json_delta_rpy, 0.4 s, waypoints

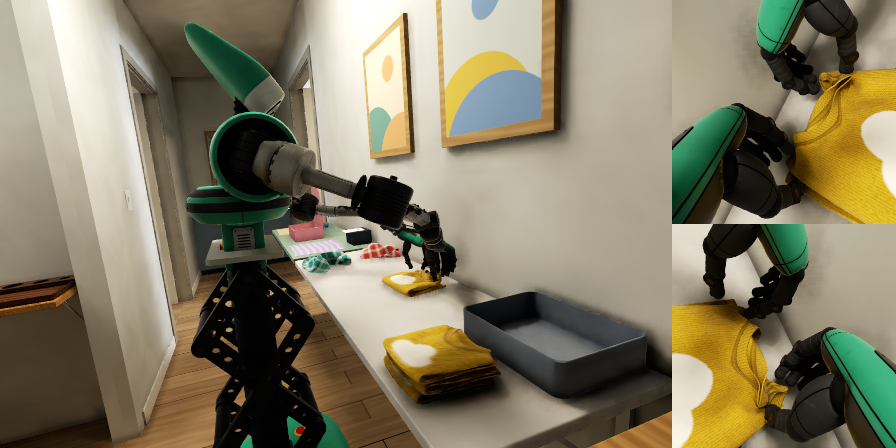R 560 -68 45, 0 -2 -100, 80 61 -1, 29, tips 15 25 124, 21 68 125, 4 69 125, -12 69 122, -28 71 109. L 557 50 45, 1 0 -100, -80 61 -1, 28, tips 15 -25 124, 21 -68 125, 4 -69 125, -13 -69 122, -27 -71 109. Base. Camera -28 -964 408, 28 95 -16, 95 -29 -9

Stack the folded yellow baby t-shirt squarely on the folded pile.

{"right": {"position": {"x": 0.0, "y": -0.1, "z": 0.1}, "rotation": {"roll": 0.4, "pitch": 0.0, "yaw": 0.1}, "thumb": {"thumb_x": 0.0, "thumb_y": 0.1, "thumb_z": 0.0}, "index": {"index_x": -0.2, "index_y": 0.2, "index_z": -0.1}, "middle": {"middle_x": 0.2, "middle_y": 0.7, "middle_z": -0.1}, "ring": {"ring_x": 0.0, "ring_y": 0.1, "ring_z": 0.0}, "little": {"little_x": 0.1, "little_y": 0.1, "little_z": 0.0}}, "left": {"position": {"x": 1.2, "y": 0.0, "z": 1.7}, "grip": 0.31, "thumb": {"thumb_x": -0.2, "thumb_y": 0.3, "thumb_z": 0.1}, "index": {"index_x": 0.1, "index_y": -0.1, "index_z": 0.0}, "middle": {"middle_x": 0.2, "middle_y": -0.9, "middle_z": -0.1}, "ring": {"ring_x": 0.0, "ring_y": -0.1, "ring_z": 0.0}, "little": {"little_x": 0.1, "little_y": 0.5, "little_z": 0.0}}, "base": {"forward": 0.2, "left": 0.1, "turn_left": 0.0}}
